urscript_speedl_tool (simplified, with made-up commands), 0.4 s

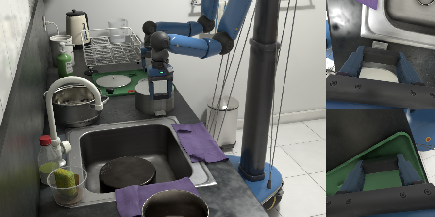R -73 708 1997, 0 100 0, 100 0 -9, 63. L -16 628 1455, 0 100 0, -97 0 -24, 63. Base. Camera 1630, 0 43 90, 100 1 0

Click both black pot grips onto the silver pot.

right: speedl(in_tool([-0.070, 0.007, -0.142, 0.01, 0.00, -0.10]), a=5)
right: rq_move(110)
left: speedl(in_tool([0.000, 0.000, 0.000, 0.00, 0.00, 0.00]), a=5)
left: rq_move(110)
set_base([0.000, 0.000, 0.000])
